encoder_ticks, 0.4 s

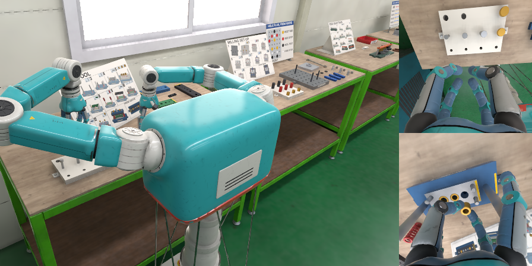R joints 84 29 -66 88 86 -95 46, 460 -51 107, 0 0 -100, 88 48 0, 12, tips 0 -12 123, 75 0 122, 0 13 123, -76 0 122. L joints 88 77 -66 116 -73 95 9, 401 291 215, 1 0 -100, 65 -76 0, 19, tips 0 16 123, 16 0 123, 0 -16 123, -16 0 123. Torso joints 431. Base. Camera -568 603 801, 62 -58 -53, -65 -75 7
3004,2380,1294,3054,3029,966,2574,12,0,-12,123,75,0,122,0,13,123,-76,0,122,3051,2930,1301,3363,1215,3131,2155,19,0,16,123,16,0,123,0,-16,123,-16,0,123,431,0,0,2048

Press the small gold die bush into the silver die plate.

2974,2372,1273,3057,2996,991,2575,0,0,4,113,75,0,122,0,-10,109,-76,0,122,3051,2930,1301,3363,1215,3131,2155,18,0,15,123,16,0,123,0,-16,123,-16,0,123,431,0,0,2048
